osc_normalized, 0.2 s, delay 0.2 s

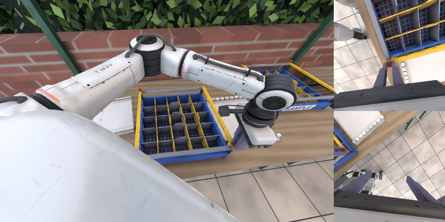R 349 -370 296, 0 1 -100, -8 -100 -1, 128. L 431 -88 139, 9 -15 -98, 86 51 0, 17. Base. Head 33 50. Camera 134 42 548, 54 35 -77, 54 -84 0

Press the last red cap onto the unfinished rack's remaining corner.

[0.000, 0.000, 0.000, 0.000, 0.000, 0.000, -1.00, 0.000, 0.000, 0.011, 0.000, 0.000, 0.000, 0.57, 0.000, 0.000, 0.000, 0.000, 0.000]
